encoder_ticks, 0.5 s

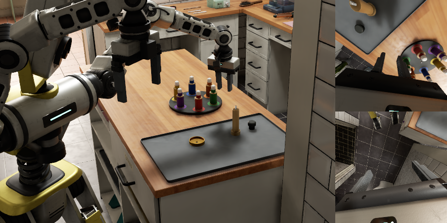R joints 152 -6 -131 51 -18 105 -137, 403 5 432, 0 0 -100, 0 100 0, 110. L joints 8 125 -54 75 134 -62 48, 214 703 139, -1 11 -99, -100 -4 1, 33. Torso joints 388. Base. Camera 1071 -747 848, -56 71 -43, 80 60 -5
3781,1978,560,2626,1848,3247,484,110,2141,3468,1433,2897,3577,1340,2592,33,388,0,0,2048

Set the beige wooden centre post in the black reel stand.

3781,1978,561,2628,1849,3245,485,110,1979,3493,1632,2951,3636,1321,2904,33,388,0,0,2048
